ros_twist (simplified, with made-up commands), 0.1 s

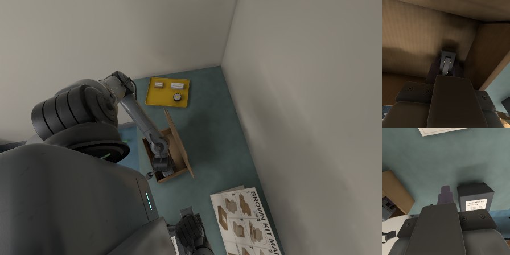R 126 -60 932, 0 0 -100, -10 -99 0, 0. L 105 192 819, 0 0 -100, 1 -100 0, 31. Base. Head 66 69. Camera 183 51 1702, 15 33 -93, 91 -41 0

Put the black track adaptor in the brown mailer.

right_twist: {linear: {x: 0.000, y: 0.000, z: 0.000}, angular: {x: 0.00, y: 0.00, z: 0.00}}
right_gripper: {position: 0.000}
left_twist: {linear: {x: 0.000, y: 0.000, z: 0.000}, angular: {x: 0.00, y: 0.00, z: 0.00}}
left_gripper: {position: 0.045}
cmd_vel: {linear: {x: 0.000, y: 0.000}, angular: {z: 0.00}}
head: {pan: 0.00, tilt: 0.00}
